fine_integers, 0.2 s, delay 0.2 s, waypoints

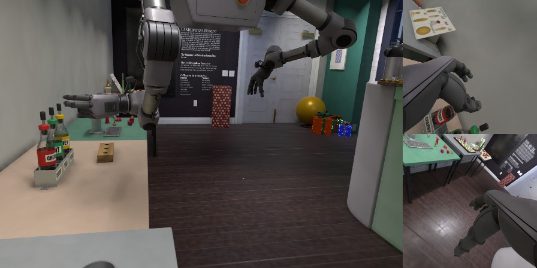R 336 -388 1040, 0 0 -100, 100 0 0, 96, tips 15 -12 123, 26 105 124, 5 106 125, -16 106 122, -40 102 103. L 42 464 1061, 56 83 2, 83 -56 2, 60, tips 15 -9 124, 24 -84 126, 5 -84 125, -11 -40 66, -27 -38 59. Base. Camera -987 422 1188, 91 -35 -24, -35 -93 3
33602,-38763,104031,-22208,-22215,2,9600,1500,-1204,12306,2592,10542,12444,500,10633,12532,-1610,10618,12174,-3972,10202,10319,4212,46435,106086,-16086,-8740,-16645,5987,1517,-943,12441,2390,-8448,12574,500,-8410,12533,-1130,-4000,6578,-2712,-3797,5916,0,0,0

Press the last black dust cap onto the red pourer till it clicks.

done
